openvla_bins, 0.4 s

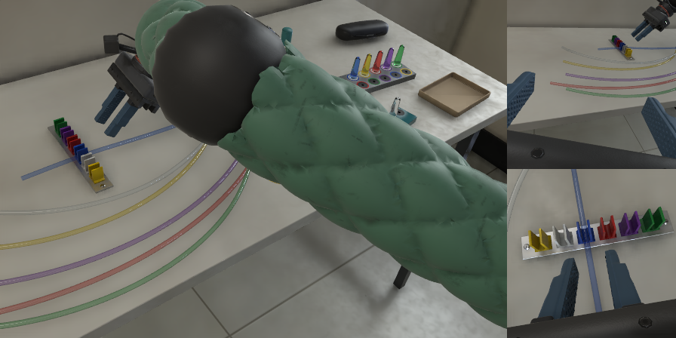R -265 -83 968, -63 74 23, -59 -65 47, 29. L -240 224 463, -37 -50 79, 92 -6 39, 110. Camera 1475, 10 -74 -67

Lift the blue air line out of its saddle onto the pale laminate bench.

121 151 143 128 128 128 60 128 128 128 128 128 128 255
